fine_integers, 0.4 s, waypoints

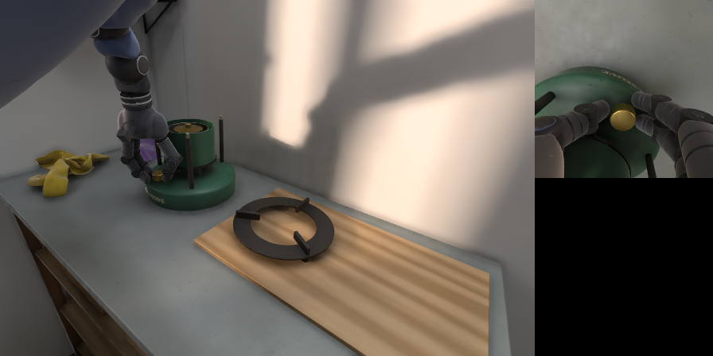R 624 237 923, 13 5 -99, -41 91 0, 29, tips 0 -29 176, 15 19 178, -15 25 178. Camera 266 -332 1239, 75 48 -45, 56 -82 6
62357,23657,92270,-6306,29350,397,2872,0,-2921,17634,1517,1861,17781,-1517,2541,17810

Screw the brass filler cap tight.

62280,23771,92271,-4080,29735,257,385,0,-1389,17159,1517,918,17383,-1517,1350,17417
